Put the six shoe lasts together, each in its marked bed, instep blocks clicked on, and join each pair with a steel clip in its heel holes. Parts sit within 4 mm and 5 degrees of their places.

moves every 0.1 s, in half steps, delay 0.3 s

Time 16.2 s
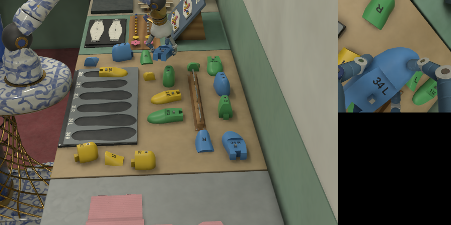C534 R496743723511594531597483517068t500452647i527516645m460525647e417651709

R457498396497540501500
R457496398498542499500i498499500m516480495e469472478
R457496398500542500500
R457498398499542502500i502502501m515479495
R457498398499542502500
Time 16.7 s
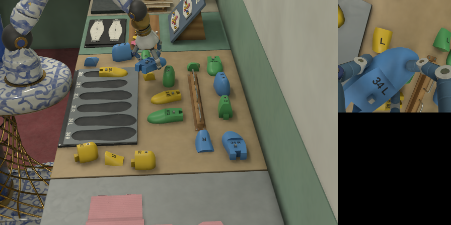C534 R485743696521594525597483482067t500452647i525514643m460525647e407640700

R459496399499542502500
R459496399500540500500
R459498399500540500500i496497499m516481495
R457498398497538501500e492494481
R457498398497536501500i499500500m516480495e497498482
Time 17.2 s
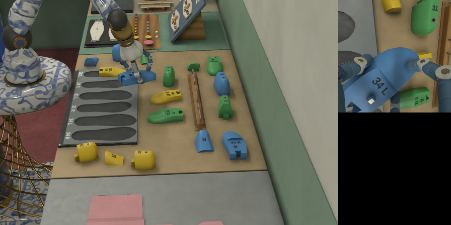C534 R473742670529594517583484447068t500452647i526516644m459525647e401635692

R457498398499536502500e502500480
R457500398500534500500e508502475
R458508403500530500500e515506471
R467536420499526502500
R475560440499520502500
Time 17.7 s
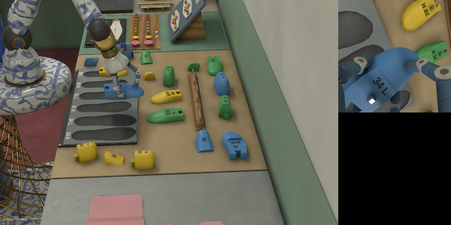C534 R462742643533594507561485422067t500452647i525515644m459525647e398633686

R486562466497512501500
R492546487
R496526499
R499508502500500500500
hold
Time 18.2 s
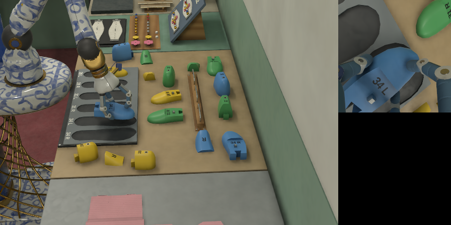C534 R456754627533594501546485413067t500452647i525515644m459525647e407637678

hold
hold
Ri501499500
R500502500501498498500
R501506503501496492500
R501510503499496489500
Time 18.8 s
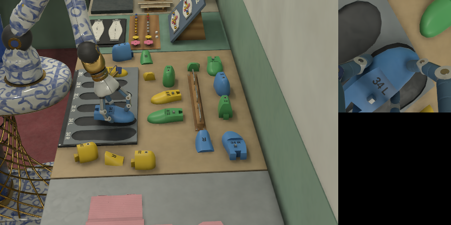C534 R456756628533594501546484413067t500452647i525515644m459525647e409639677

R501510503499496489500
R499510502
R500510500
R500510500
R500508500
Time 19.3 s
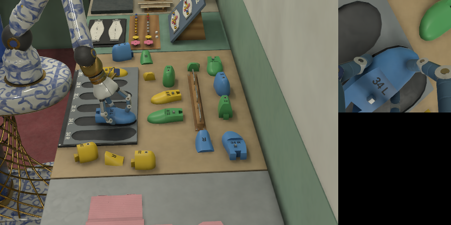C534 R456758628540592501548481414068t500452647i526515644m459525647e408638674

R498504499
hold
hold
R500502500t500512498i500501500m514488497
Rt500504500i499500500m504495500
Rt500499500i501500500m499500500
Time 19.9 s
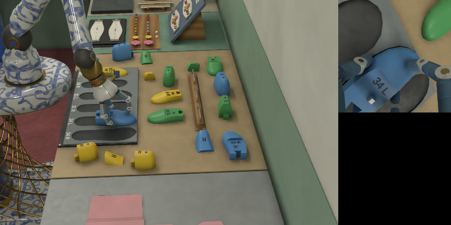C534 R456760628540592502548481414068t500452647i526515644m459525647e409639672

R502502501499500497500t500498500i501500500m498499500
Rt500497500i502501500m498499500
R500502500t500496500i503502500m497500500
Rt500493500i507504501m494502500
Rt500486500i517510502m487504500
